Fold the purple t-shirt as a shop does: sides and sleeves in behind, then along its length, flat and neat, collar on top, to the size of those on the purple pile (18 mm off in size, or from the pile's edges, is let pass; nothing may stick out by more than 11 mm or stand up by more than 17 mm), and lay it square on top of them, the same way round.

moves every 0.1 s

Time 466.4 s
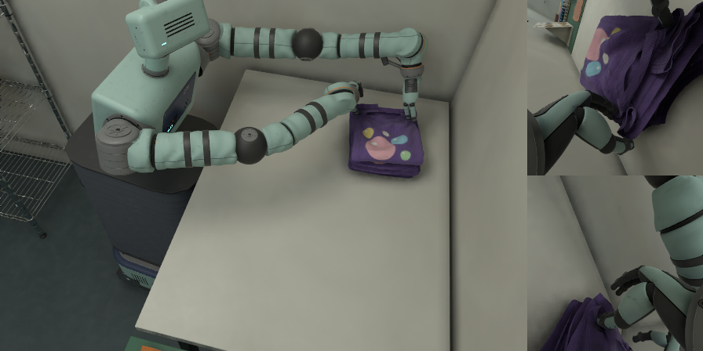C551 R573734507547587518514472595046t513510605i518569606m503568606e491701435 L613734500537592516514478596045t512490604i518432605m503431605e532698531

hold
hold
hold
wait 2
L495498500
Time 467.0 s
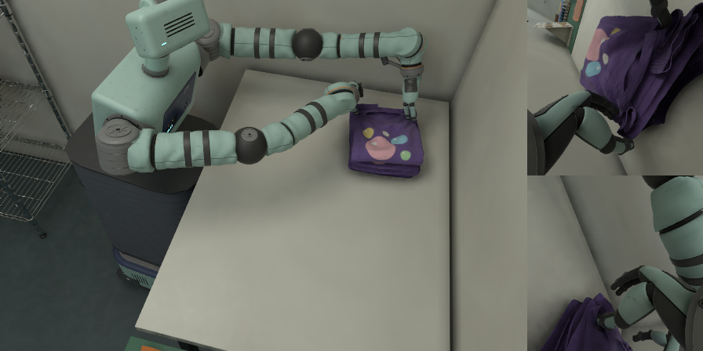C551 R573734507547587518514473595046t513510605i518569606m503568606e491701435 L612734500537592516514478596046t512490604i518432605m503431605e532698532

hold
L495499500
hold
hold
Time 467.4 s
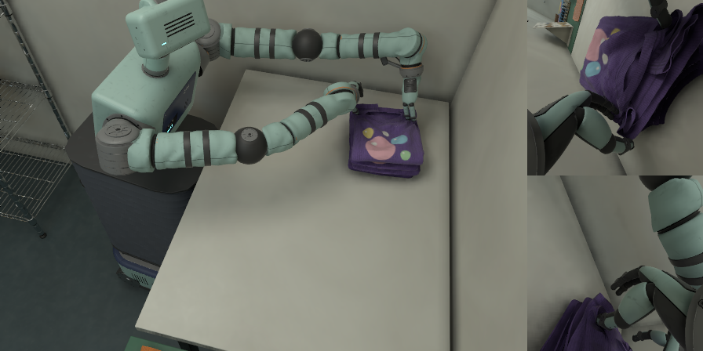C551 R573734507547587518514473595046t513510605i518569606m503568606e491701435 L612734500537592516514478596046t512490604i518432605m503431605e532699533

R497498500501500499500
R497498501 L496497501501500500500
R497498501501500500500 L496497503
R498498502502500500500 L496498503502500499500
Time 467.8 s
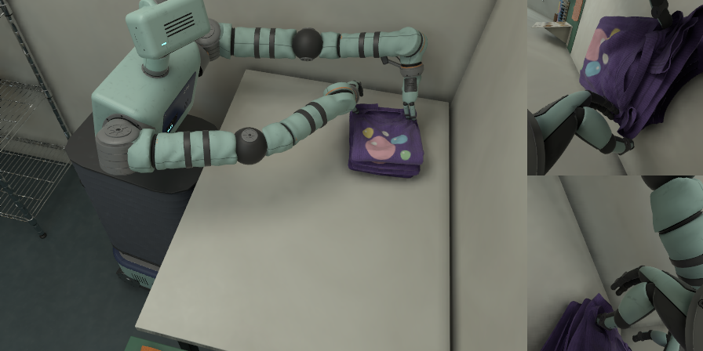C551 R573734508547586519514471595046t513510605i518569606m503568606e491702435 L612734501537592517514477596046t512490604i518431605m503431605e532698532

R498499503 L496498503502500499500
R498498503502500499500 L496499504502500500500
R497498503503500499500 L497498504502500500500
R497498503 L497498504502500499500
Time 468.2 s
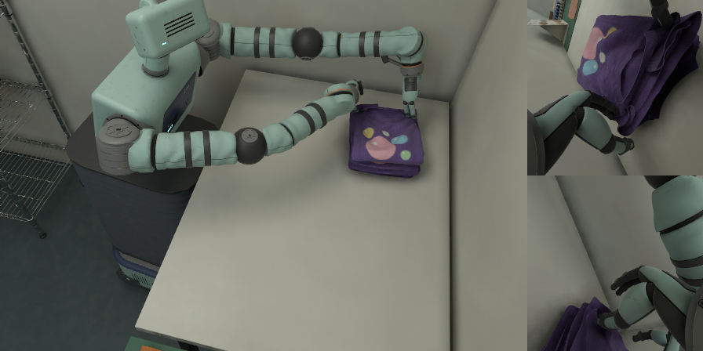C551 R573734510548585522514468594046t513510605i518569606m503568606e491703436 L613734503537591519514474595046t512490604i518431605m503431605e532697532

R497498503502500500500 L496497504502500499500
R497498504502500499500 L496498504502500499500
R498498503502500499500 L496498503502500499500
R498498502 L496498503502500500500
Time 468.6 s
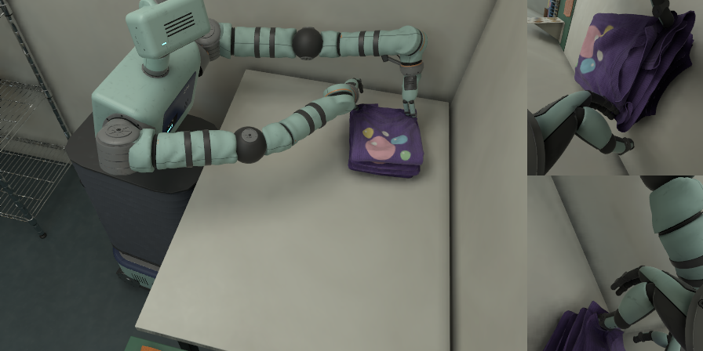C551 R573734512548584524513465593046t513510605i518569606m503568606e491704438 L613734505538590522514471595046t512490604i518431605m503431605e532698533

R497498501502500500500 L496498503502500500500
R497498501
L496498501
R497498500
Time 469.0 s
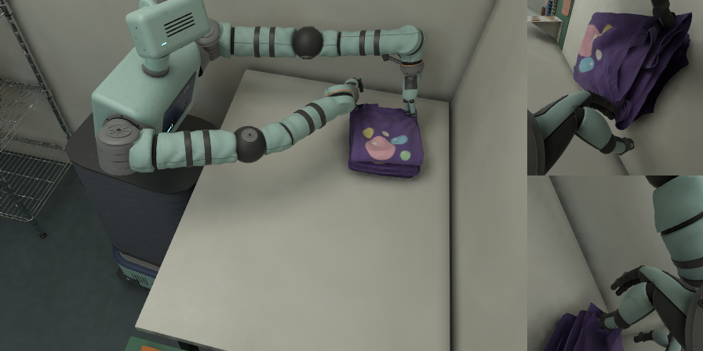C551 R574734513548584526513464592046t513510605i518569606m503568606e491704439 L613733505538590523514470594046t512490604i518431605m503431605e532696532

hold
hold
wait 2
R496498499
hold
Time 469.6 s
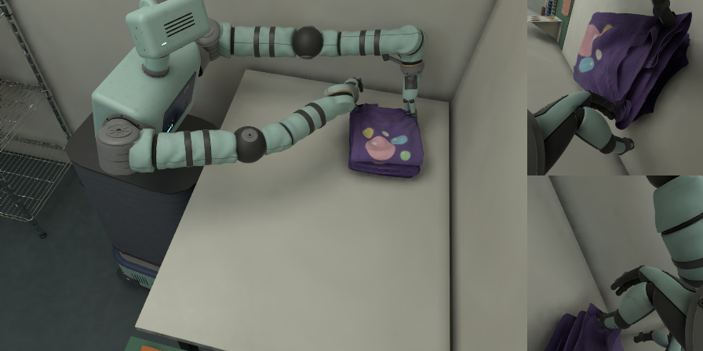C551 R573734513548584526513464592046t513510605i518569606m503568606e491704438 L613733505538590523514470594046t512490604i518431605m503431605e532696532

hold
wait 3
R496494499t500501500i500499500 L495496500t500499500i500501500m500501500
R496491499499501499500t500502500i500497500m501498500 L495493500500500499500t500498500i500502500m500502500
R496489499t500505499m501498499 L495490500499500499500t501494500i500503500
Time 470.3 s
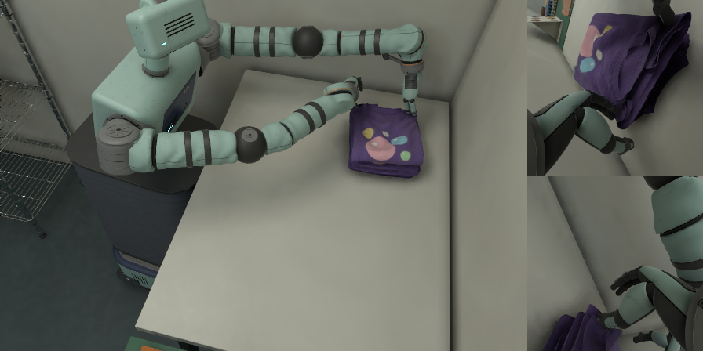C551 R573732513548584525514465593044t513511605i518568606m503568606e491703437 L613732505538589523514469594044t512489604i518432605m503432605e532696532

R496488498499500500500t500502500m500497500 L496489500499500499500t500498500m500502500
R496488498498500501500t500503500i500497500m500498500 L496488500498500499500t500496500i500503500
R496488498497500501500t501509499i500493499m500496499 L496489499498500499500t501490498i500507499m501505499
R496488497496500501500t500502500i500498500m500499500 L496490499498501498500t500499500i500501500m500501500
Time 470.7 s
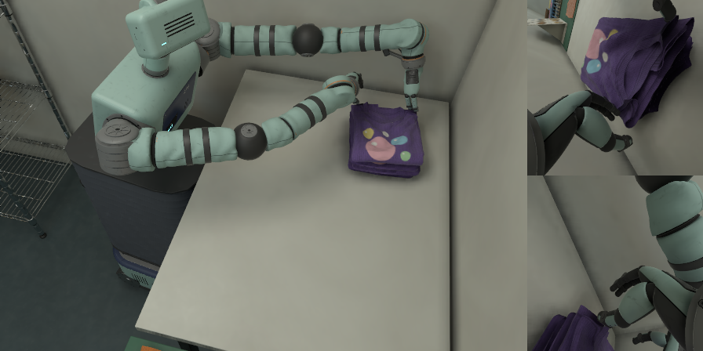C551 R573728512548585522514468594036t513516604i518563605m504564605e491699437 L614728505540589521514472595035t513483604i518437605m503435605e532695533

R496490496496500502500t500507499i500495499m500496499 L495490497497501498500t500493499i500505499m500504499
R496490495496500502500t499498500i500501500m500499500 L495491496497500499500t500503501i500499501m500502501
R496491494496499502500t500499500i500499500m500498500 L495491495497500499500t500498500i500502500m500501500
R495493492496499501500t500498501 L495492494497501499500t500503500i500500501m500501500
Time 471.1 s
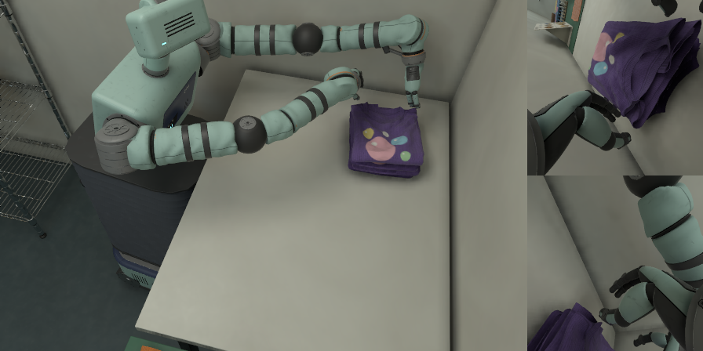C551 R572725510545588517514474595031t513518604i518561605m504562605e491695439 L613725503542589517514475596030t513481604i518438605m503438605e532696535

R495495493497500501500 L495494494497501499500t500501500i500500501
R496495493497500501500t500503500i500498500 L495495494498500499500i500501500m500502500
R496496494497500501500t500501500i500499500m500499500 L496495495498500499500
R496497496 Li500501499
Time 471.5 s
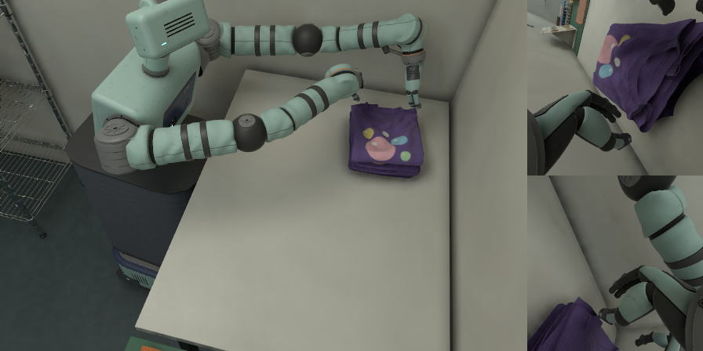C551 R571723508544589513514479597029t513519604i518560605m504561605e491693437 L613723501543589513514479597030t513482604i518440605m503439605e532696535

Ri500501500 L496498499
Li500499500
hold
hold
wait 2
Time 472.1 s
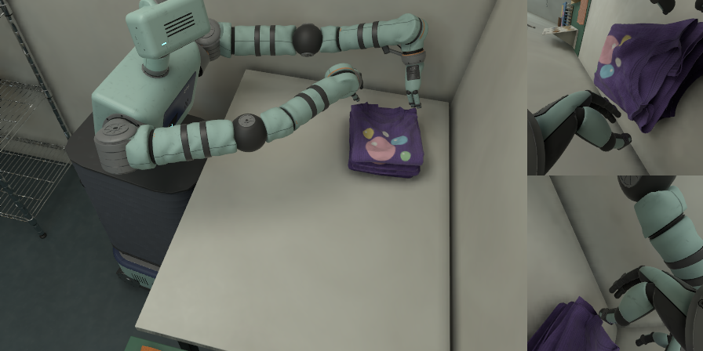C551 R571723507544589513515479597029t513518604i518561605m504561605e491692437 L613723501543589513514479597030t513482604i518439605m503440605e532697535

L497498500
hold
hold
hold
R498500499 L495499499
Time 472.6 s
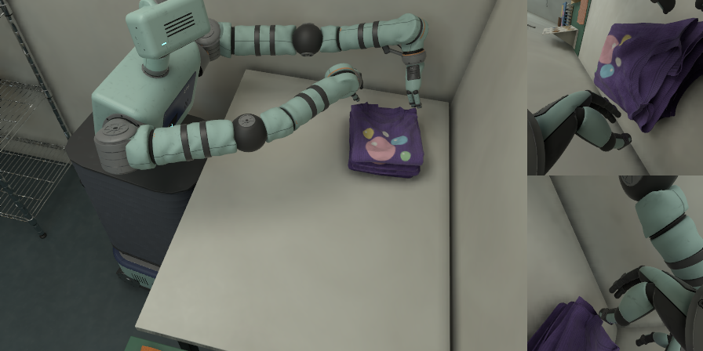C551 R571723507544589513515479597029t513518604i518561605m504561605e491692437 L613723501543589513514479597030t513482604i518439605m503440605e532696535

R499501498500501499500 L494500498499500500500
R500501497 L494501498498500501500
R501502496499502499500 L494502498498500501500
R501503496 L494503497498500501500
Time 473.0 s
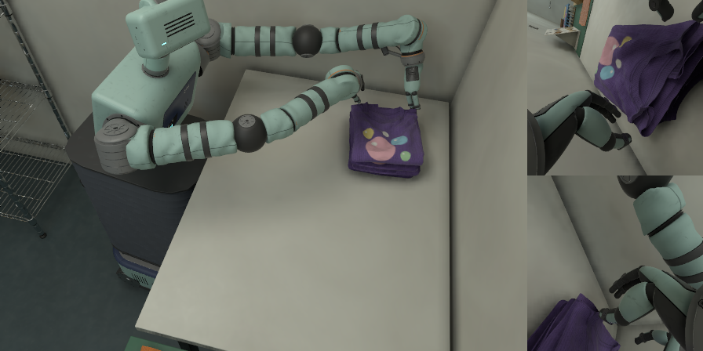C551 R572724507544589512516479597029t513518604i518561605m504561605e491693437 L612724500542590511514481597030t513482604i518439605m503440605e532699536

R501503497499502499500 L494503497497500502500
R501504497499502499500 L493504497497500502500
R500504496498502498500 L493505497497500501500
R500505496498502498500 L494505496497500501500
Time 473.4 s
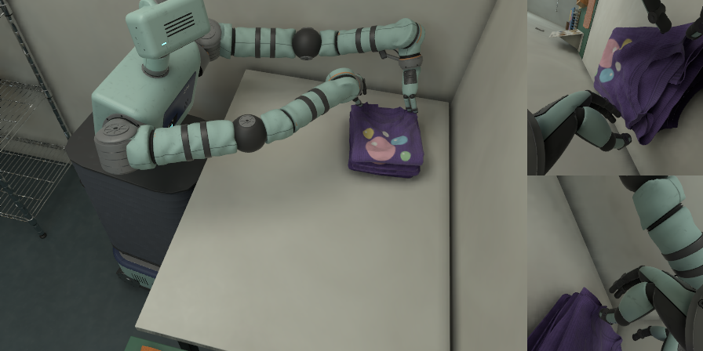C551 R574727505546588508518481597029t513518604i518561605m504561605e491694438 L611727498540591507515486598030t513482604i518439605m503440605e532702538

R499505497499503499500 L495506497496499502500
R498506498499503499500 L496506497496499502500
R497506498498502499500 L496506498497500502500
R497505498 L496506498
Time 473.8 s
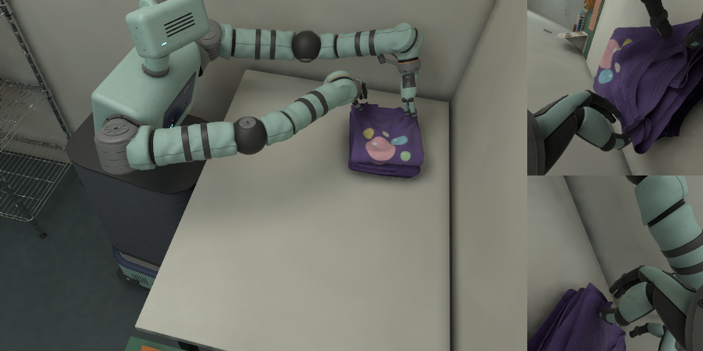C551 R575731504548588504522483596029t513518604i518561605m504561605e491695437 L610730497537593503514491599030t513482604i518439605m503440605e532704538

R497505498499501499500e500500502 L496506498499500501500
R497505498499502499500e501499502 L496505498498500501500
R497503498498502500500e499502503 L496504498
R497503499e499504504 L497504499499500501500
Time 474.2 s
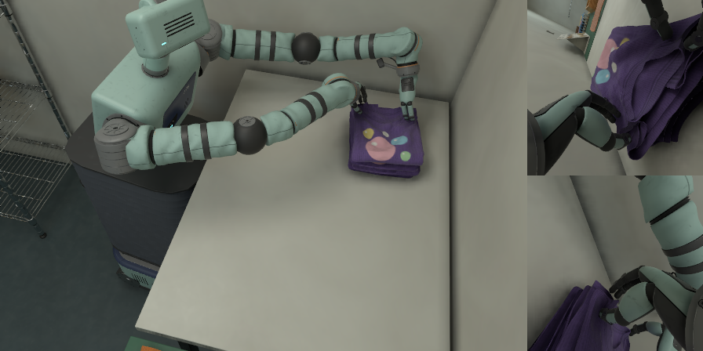C551 R575733504548587501524485596029t513518604i518561605m504561605e491694437 L610733496536593501515494599030t513482604i518439605m503440605e532706538

R497502499 L497503499
hold
hold
hold
hold
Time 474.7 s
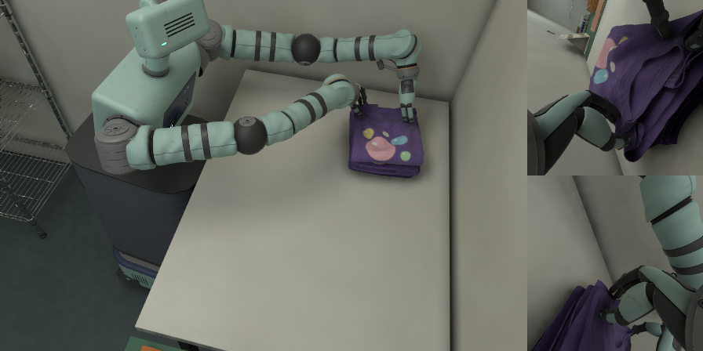C551 R575734504548588501524486596029t513518604i518561605m504561605e491695437 L610735496535594500515494599030t513482604i518439605m503440605e532707538

R497499499499501500500t500501500i500498500m500498500 L497499500499500500500t500498500i500502500m500502500
R497500499t500504499m500499500 L497500500t500497500m500501500
Rt500508498i500495499m500498499 L496499500499500500500t500499500m500502500
R497499499499500500500t501511498i500493499m500497500 L496499500t500499500m500501500
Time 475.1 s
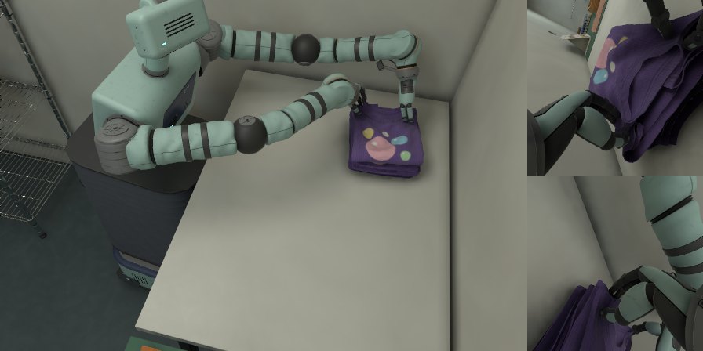C551 R575735504548588500525487596026t513521604i518559605m504559605e491694437 L610735496535594499515496599027t513480604i518441605m503441605e532707538

Rm500497500 Lt500495499i500503499m500502499
Rt500506499i500496499 Lt500496500i500504500m500504500
R497498500500501499500t500505499i500497499m500497499 L497498501m500504500
Ri500497499 L497498501501500500500t500498501i500503501m500504501
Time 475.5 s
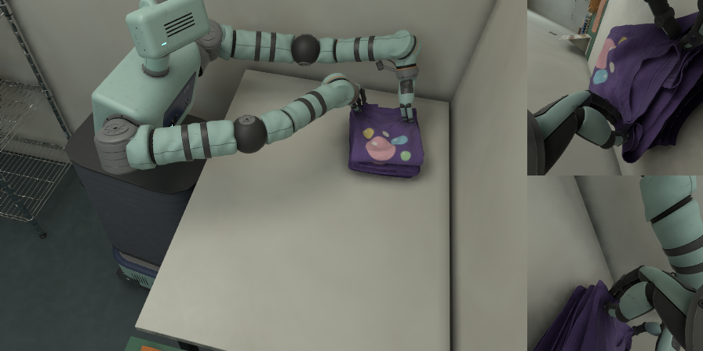C551 R575735504548587499525487596010t513531602i518552604m504556604e491694438 L609735496535594499515496599020t513477604i518444605m503444605e532708539

R497498500m500497500 L497498502t500497500i500504500m500504500
R498498501t500502500i500498500m500498500 L497498502501500499500t500496500i500505500m500505500
R498498502501500500500t500502500m500498500 L497498502502500499500t500496500i500506500m500505500
R498498502t500502500i500498500m500498500 L498498502t500496500i500505500m500505500
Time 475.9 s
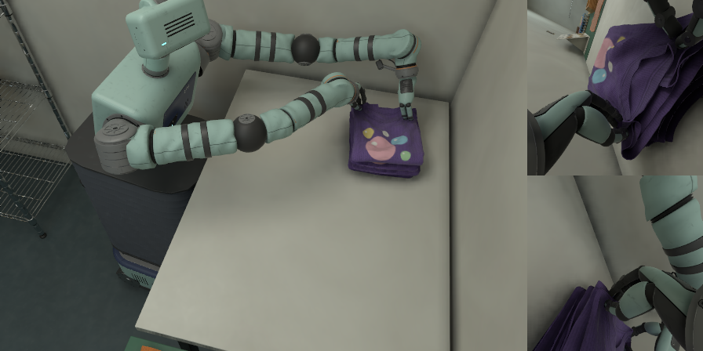C551 R575735505548587499526487596005t514533602i518550603m504553604e491694439 L610735497535594501515494599011t513473604i518449605m503450605e532708539

Rt500502500 L498498501t499496500i500505500m500505500
R497498501t500502500i500498500m500498500 L497498501t499496500i500506500m500505500
Rt500503500i500498500m500498500 Lt500496500i500506500m500505500
Rt500503499i500498500 Lt500495500i500507499m500505500
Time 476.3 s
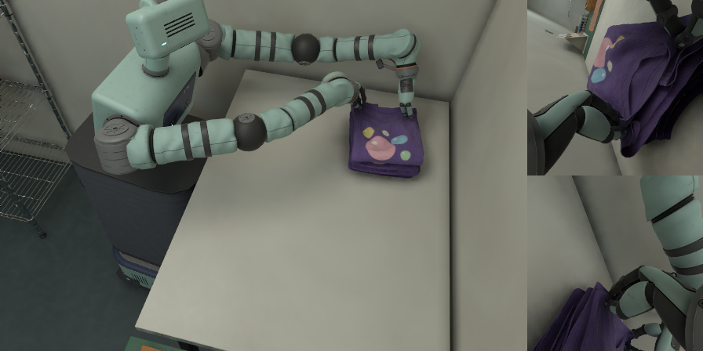C551 R575735506548587499526487596002t514535602i518548604m504551604e491695440 L610735498535594501515493599002t512470605i518454606m503456606e532707539

Rt500503499i500497500m500498500 Lt500494500i500508498m500506500
Rt500504499m500498500 L497498500t500493500m500506500
Ri500496499 Lt501494499i499505499m500502499
Rm500498500 Lt501488496i499507497m501504497
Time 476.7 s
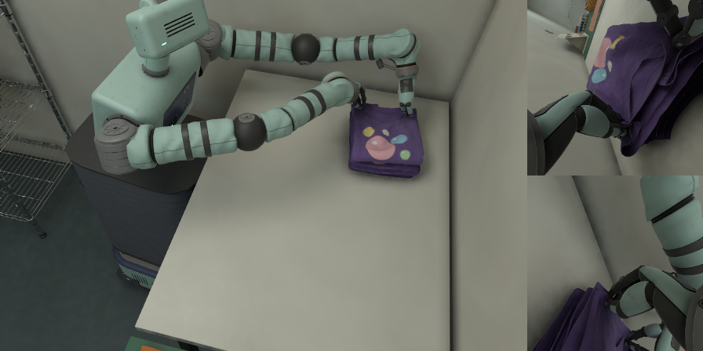C551 R575735506548587499526487596000t513535603i518548604m504549604e491695440 L610735498535594501515493599000t512470606i518459605m503459607e532707539

Rt500505499i499496499 Lt502483494i498510496m501506497
Rt500505498 Lt502482494m501507497
Ri499495498m500498499 Li499509496
Rt501506498i500494498 Lm500506497
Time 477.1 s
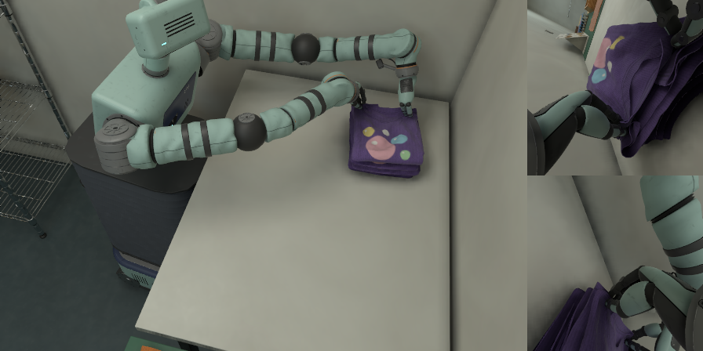C551 R575735506548587499526487596000t513536603i517548605m504547604e491695440 L610735498535594501515493599000t512469606i519460605m504459606e532707539

hold
Rm500499500
hold
Rt500506498 L497497500
R497497499501499499500 L497496501501500500500i496507497
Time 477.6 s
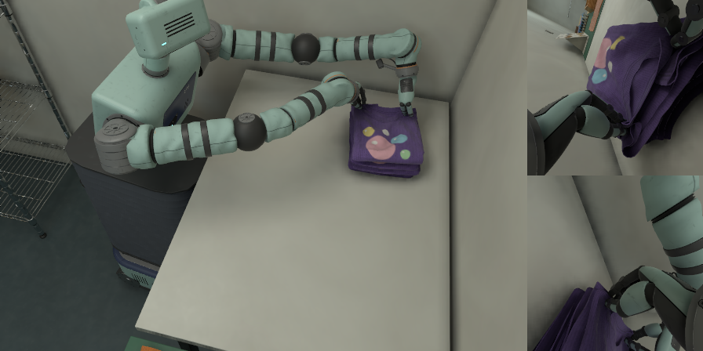C551 R575735506549587499525487596000t513536603i518548605m504547604e491695440 L610735498535594501515493599000t512469606i520461604m503459606e532707539

L497495501502499500500
R497497500 L497495501502499500500
R497496500501500500500 L497495502502500500500i499509496
R497496500502500500500 L498495504502500499500
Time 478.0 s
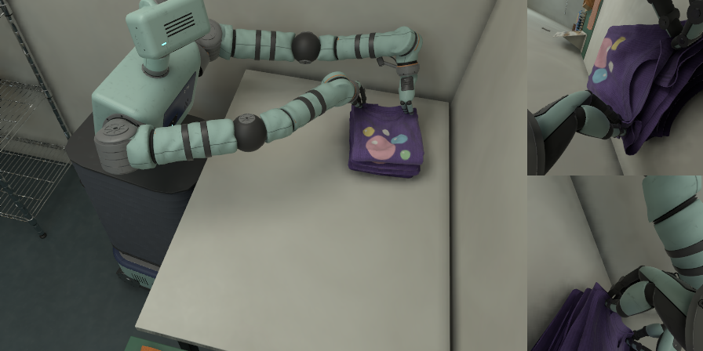C551 R575734506549587501525485596000t513536603i518548605m504547604e491695439 L610734499535594504514490599000t512469606i520461604m503459606e532706539

R498497500502500499500 L498496504503500499500
R498497501502500499500 L497497504503500499500i496507497
R497497501 L497496504502500499500
R497497501501500499500 L498497505502500499500
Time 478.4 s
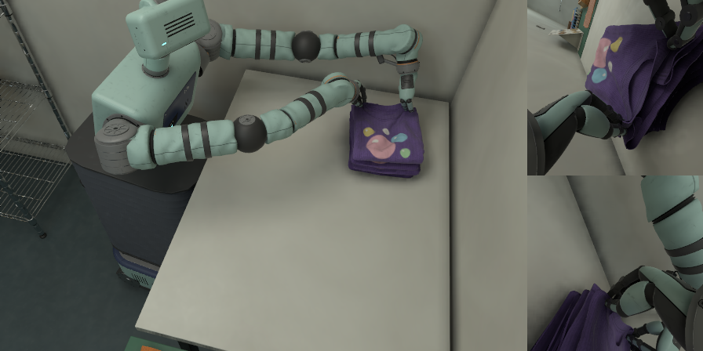C551 R575733507550587503524483595000t513536603i518548605m504547604e491695439 L610733501536593507514487598000t511469606i519461604m503459606e532705539

R497497501502500499500 L498497504502500499500
L498497503502500499500
R497498500 L498498503
hold
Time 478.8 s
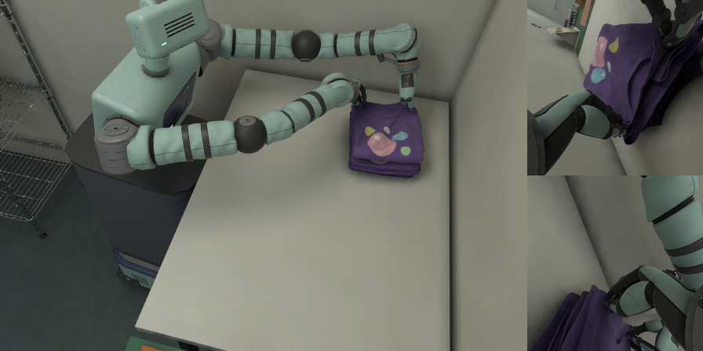C551 R575733507550586505524481595000t513536603i518548605m504547604e491696439 L611733503537592510514484598000t511469606i519461604m503459606e532705539

hold
hold
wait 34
R497500499501500500500 L497500500501500499500
R497501499 L497501501
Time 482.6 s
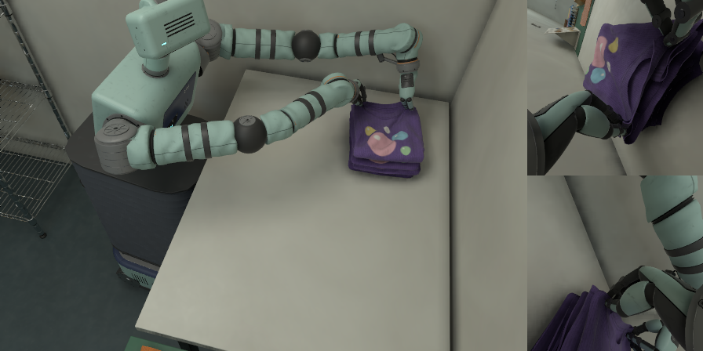C551 R575734507550586505524480595000t513536603i518548605m504547604e491696439 L611733503537592510514484598000t511469606i519461604m503459606e532705540

R496502499501500500500 L497502501501501499500
R496501499501500499500 L498501501
R497500499502500499500t500502499i499496499m499500500 L498500501502500500500t502488496i499503499m500502498
Rt500496501i500501500m500503501 L497499501t502497498i500492502m500494499
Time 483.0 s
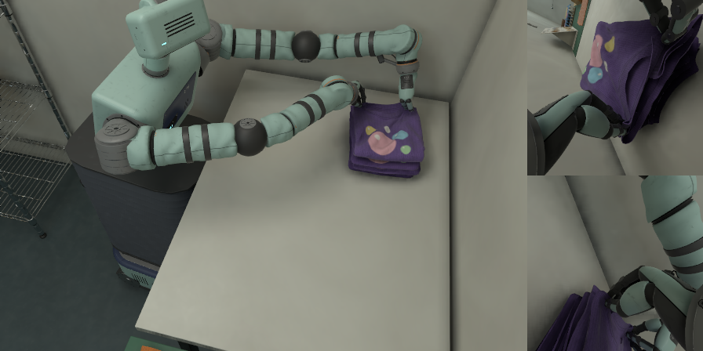C551 R575735507551586507524478595000t513536603i518548605m503547604e491697437 L611734503538592511515482597000t511469606i519461605m503459606e532705540

R497498499503500500500t499492501i500503500m500505501 L497498502502500499500t502504499i499488501m500489500
R497498500503500499500t500492502m500504501 L497498502503500499500t502496499i499496500m500499499
R498498501503500499500t500493501i500504500m500503500 L497498502503500499500t501502500i499494499m500497500
R498498501503500499500m500502500 L497497501502500499500i500497500
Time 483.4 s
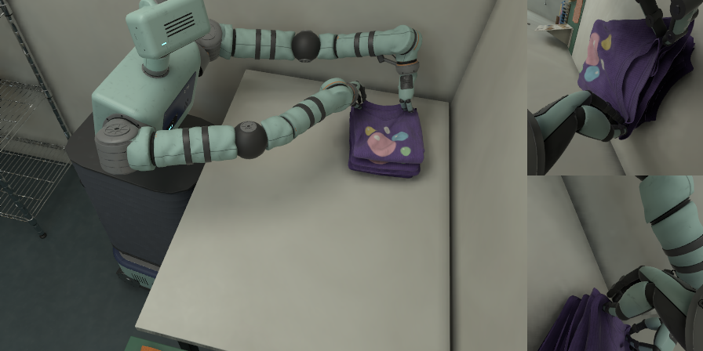C551 R575735508551585510524475594010t513528605i518551605m503551605e491698436 L611734504539591515514478597002t513468605i518453605m503453606e532705540

R498498502503500499500t500495500i500504501m500504500 L497498502502500500500t500508500i500492500m500492500
R498498502503500499500t500497500m500502500 L497498502503500500500t500502500i500499500m500498500
R498497502503500499500t500495500i500505500m500505500 L497497502503500499500t500506500i500495500m500494500
R498497502503500499500t500498500i500502500m500502500 L498497502503500499500t500502500i500499500m500499500
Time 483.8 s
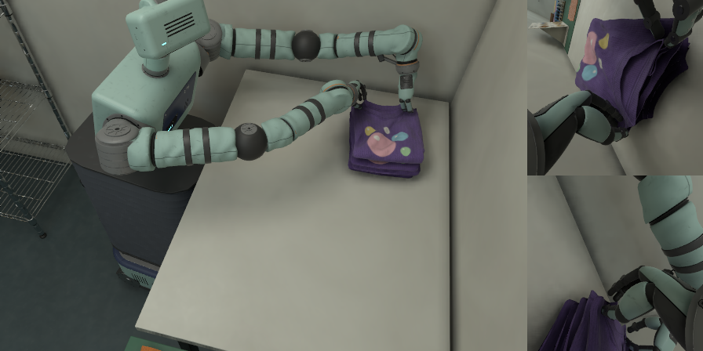C551 R576735509552584514524471593018t513524605i518554606m503554605e491700436 L611734505539590518514475596011t513472605i518449605m503449606e532705540

R497498503503500499500t500495500i500505500m500505500 L498498503503500500500t500507500i500493500m500493500
R497498503503500499500t500498500i500502500m500502500 L498497503503500500500t500502500i500499500m500499500
R498498503503500499500t500497500i500503500m500503500 L498497503503500499500t500505500i500495500m500495500
R498498504504500499500 L498498504504500499500t500501500i500499500m500499500
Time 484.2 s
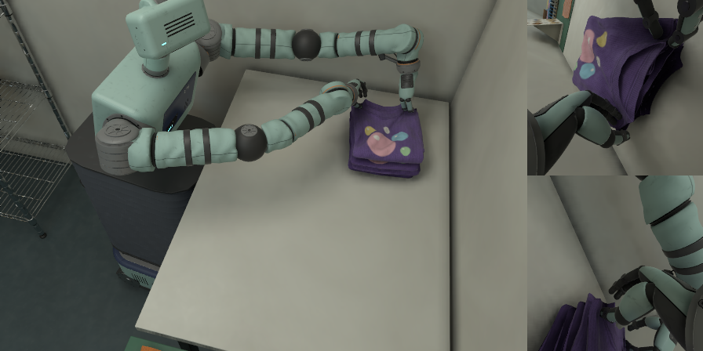C551 R576734511553583518523466591026t512520605i518559605m503559605e491701437 L612734507540589522514470594021t513477605i518444605m503444606e532704539

R497498505504500499500t500498500i500502500m500502500 L498498505504500499500t500504500i500496500m500496500
R497498505503500499500t500498500i500502500m500502500 L498498505504500499500t500502500i500499500m500499500
R498498505503500499500 L498498505504500499500t500503500i500498500m500498500
R498498505503500499500 L498498504504500499500
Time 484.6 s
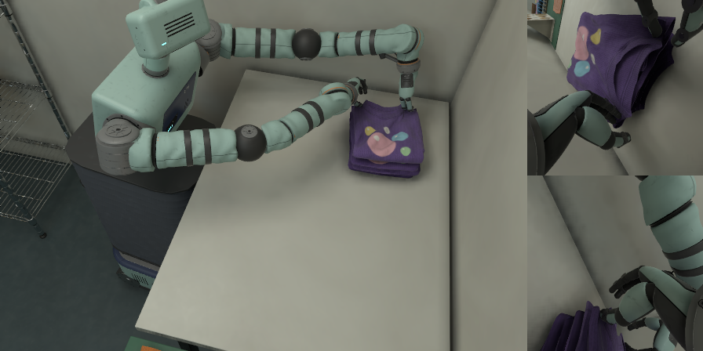C551 R577734514554581522523461589030t512518604i518561605m503561605e491703439 L612734510541587527514464592027t512480605i518441605m503441606e532703539

R497498504503500499500e499501504 L498497504503500499500i500498500m500498500
R497496502503500499500t501499500e500499502 L498496504503500499500i500499500
R497493502502500499500e499499503 L498494504
R496491502501500499500e499497503 L497491503501500499500
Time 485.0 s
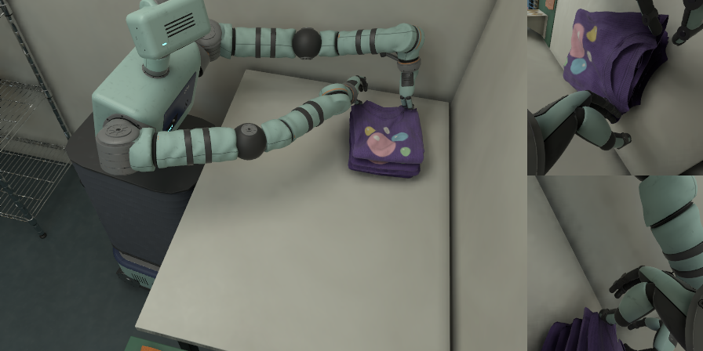C551 R577733516555580525522457588031t513517604i518561605m503561605e491703440 L613733512542585531513460591030t512482605i518440605m503439606e532702538

R496488502501500499500 L497489502501500499500
R496487501 L497488502501500499500
R496488499499500501500 L497488500500501499500
R495488497498500502500 L497488499498501499500
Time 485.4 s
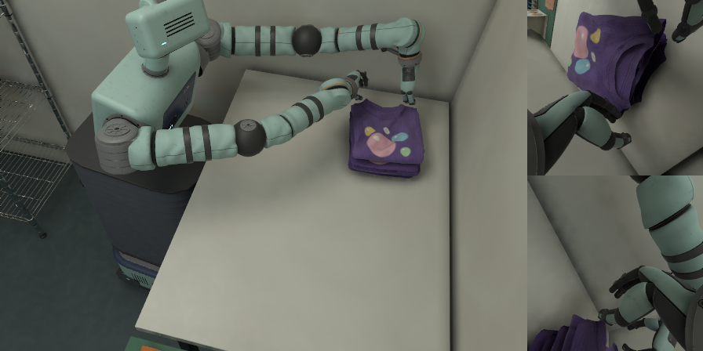C551 R576729517555580525522457588032t513517604i518561605m503561605e491700440 L613729512543585531513459590030t512482605i518440605m503439606e532699538

R495489496497500502500 L496489497496500499500
R494489494496500502500t500501500 L496489495496500499500
R493489492495500502500e500486497 L496489494497501499500
R493489491495499502500i500499500e500486497 L496489492497501500500
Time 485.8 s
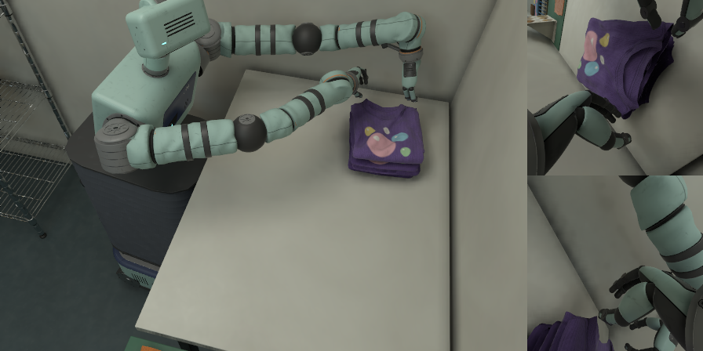C551 R575725514552583521523463590031t513518604i518561605m503561605e491694439 L613724510544586527514464592030t512482605i518440605m503439606e532698539

R493489490496499502500m500499500 L496489490496500500500
R493490489496499502500 L496490489496500499500
R494493492 L496493493
hold
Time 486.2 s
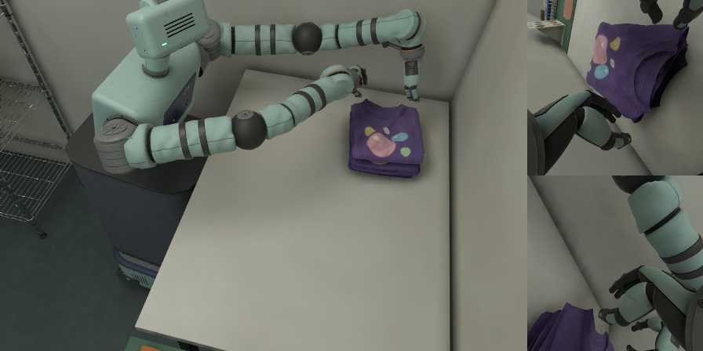C551 R573722511550585517523469592030t513518604i518560605m503561605e491688435 L613721506545587522514469594030t512482605i518440605m503439606e532697537

L497498500
hold
hold
R498498493499501500500 L495498494498500501500t500499500i500501500m500501500
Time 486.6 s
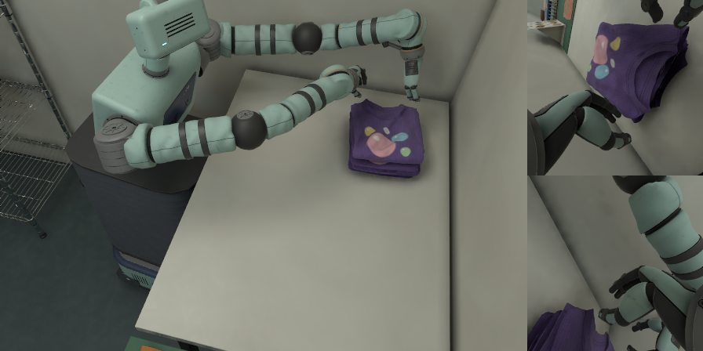C551 R573722511550585517523469592030t513518604i518560605m503561605e491688435 L613721507545586522514469594030t512482605i518440605m503439606e532697537

R499498487497501500500 L493498488496500501500
R500498483496500501500 L492498484495500502500e499498497
R501498480496500501500i500499500 L491498482494500502500m500501500e500498496
R501498478495501500500t500501500m500499500 L491498481493500502500e499502493
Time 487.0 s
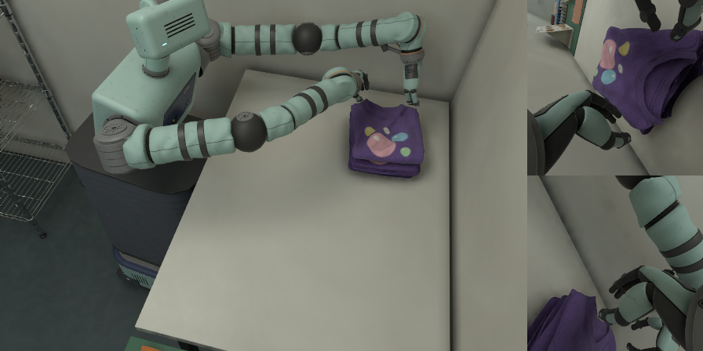C551 R575722504549586512524474593030t513518604i518560605m503561605e491687432 L611721500543589516515476596028t513481605i518440605m503440606e532697537

R501499477494501500500t499500500m501500500 L491499479492500503500i500501500e499503491
R501499476493501501500t500505499i500497499m500498499 L490499478491500503500e500504492
R501499476493500501500t499500500i500499500m500499500 L490499477490500503500t500499500m500501500e501505493
R501498476493501500500t500504500i500497500m500499500 L491499478489500503500
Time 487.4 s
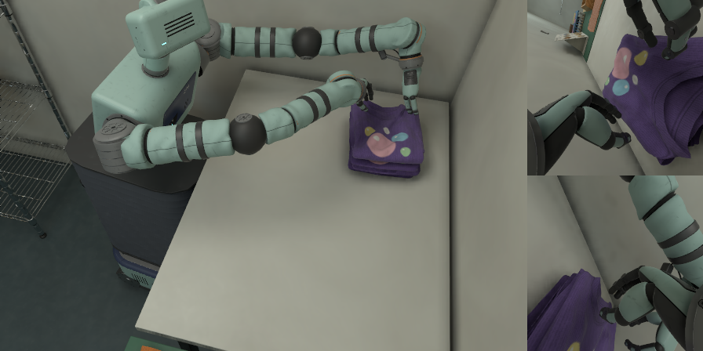C551 R576722495548587504525482595026t513520604i518558605m504559605e491684428 L608721491539592506515487598027t513481605i518441605m503441606e532699535

R501500477492501501500t500500501i500500501 L491501479489500504500
R501500478492501501500t500503500i500498500m500499500 L491500480489501504500
R501501480492501501500t501500500i500501500m500501500 L492501482489500504500
R500501482491501501500t500499500m500499500 L493502484489500504500
